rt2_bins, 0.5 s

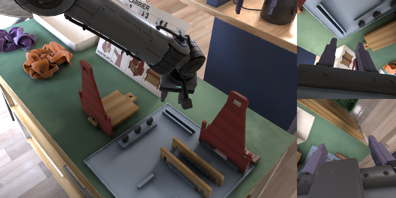R 461 58 1182, 0 0 -100, 0 -100 0, 94. L 171 331 1038, 30 11 -95, -2 99 11, 42. Base. Camera -437 374 1628, 71 3 -70, 4 -100 0

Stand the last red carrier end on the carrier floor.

0 128 128 128 128 128 128 0 120 103 114 95 124 37 140 128 128 128
